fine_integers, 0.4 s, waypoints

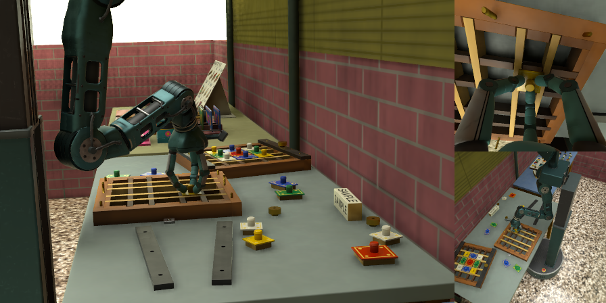R 273 158 52, 2 -1 -100, -38 -92 0, 21, tips 0 -20 151, 16 9 151, -15 9 151. Base. Camera 104 -1409 438, 16 97 -19, 98 -17 -3
27328,15794,5196,30807,-6093,379,2086,0,-1991,15115,1593,920,15136,-1549,894,15083,0,0,0

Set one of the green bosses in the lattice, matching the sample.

28203,15824,7831,30753,-6354,389,2555,0,-2160,15220,1760,1030,15190,-1754,997,15137,-9,0,2
